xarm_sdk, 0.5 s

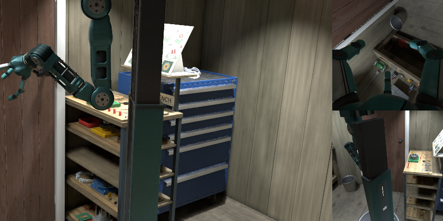R 429 -108 1077, 72 -22 -66, 4 96 -28, 114, tips 0 -66 152, 57 33 152, -56 33 152. Base. Camera 128 1556 1395, -20 -95 -24, -98 19 6
arm.set_servo_cartesian([429.3, -107.6, 1076.7, -156.7, 44.4, -165.6])
arm.set_gripper_position(656)
arm.move_thumb(0.0, -65.7, 152.3)
arm.move_index(56.5, 32.6, 152.2)
arm.move_middle(-56.4, 32.6, 152.0)
base.move(0.0, 0.0, 0.0)

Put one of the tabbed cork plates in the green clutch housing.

arm.set_servo_cartesian([429.0, -108.6, 1076.7, -156.8, 44.4, -165.6])
arm.set_gripper_position(660)
arm.move_thumb(0.0, -66.0, 151.9)
arm.move_index(56.7, 33.1, 152.2)
arm.move_middle(-56.5, 33.0, 152.0)
base.move(144.5, -13.8, -11.5)
